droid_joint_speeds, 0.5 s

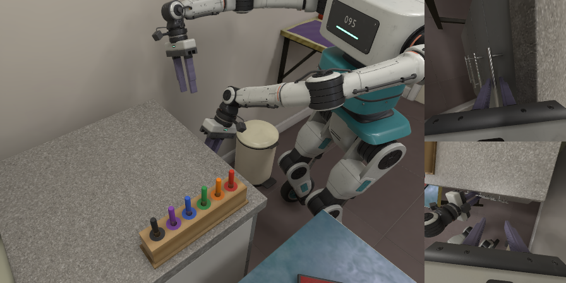R joints 86 31 -80 52 -76 88 0, 602 -192 933, -4 39 -92, 36 -86 -37, 55. L joints 81 -3 -117 59 -119 64 9, 617 20 757, 48 18 -86, 81 29 51, 24. Torso joints 345. Base. Camera 814 706 1517, -24 -70 -68, -95 32 0

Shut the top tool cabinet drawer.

[0.00, 0.00, 0.00, 0.00, 0.00, 0.00, 0.00, 0.57, 0.06, 0.03, 0.02, 0.13, 0.01, 0.06, 0.06, 0.50, 0.000, 0.000, 0.000, 0.000]
